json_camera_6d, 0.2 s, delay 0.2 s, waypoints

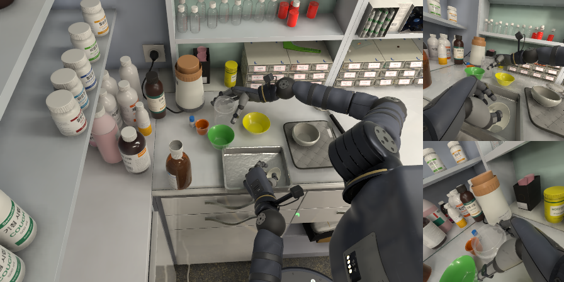R 44 -105 1106, -68 72 10, -60 -64 47, 93, tips 15 -7 125, 21 101 125, 4 101 125, -13 101 121, -28 100 105. L 179 92 979, 45 -15 88, 64 74 -21, 12, tips 15 -28 124, 16 -66 126, 6 -43 73, -10 -39 65, -22 -39 59. Camera 884, 1 -60 -80
{"right": {"position": [0.044, -0.105, 1.106], "rotation": [-0.408, -0.262, -0.874, -0.605, -0.640, 0.474], "gripper": 0.093, "thumb": [0.015, -0.007, 0.125], "index": [0.021, 0.101, 0.125], "middle": [0.004, 0.101, 0.125], "ring": [-0.013, 0.101, 0.121], "little": [-0.028, 0.100, 0.105]}, "left": {"position": [0.179, 0.092, 0.979], "rotation": [0.617, -0.659, -0.430, 0.643, 0.737, -0.207], "gripper": 0.012, "thumb": [0.015, -0.028, 0.124], "index": [0.016, -0.066, 0.126], "middle": [0.006, -0.043, 0.073], "ring": [-0.010, -0.039, 0.065], "little": [-0.022, -0.039, 0.059]}}

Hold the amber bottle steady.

{"right": {"position": [0.053, -0.114, 1.105], "rotation": [-0.402, -0.261, -0.877, -0.612, -0.636, 0.470], "gripper": 0.093, "thumb": [0.015, -0.007, 0.125], "index": [0.021, 0.101, 0.125], "middle": [0.004, 0.101, 0.126], "ring": [-0.013, 0.101, 0.121], "little": [-0.028, 0.100, 0.104]}, "left": {"position": [0.177, 0.087, 0.967], "rotation": [0.616, -0.664, -0.425, 0.647, 0.733, -0.207], "gripper": 0.012, "thumb": [0.016, -0.027, 0.125], "index": [0.015, -0.066, 0.126], "middle": [0.006, -0.043, 0.074], "ring": [-0.010, -0.039, 0.065], "little": [-0.021, -0.039, 0.059]}}
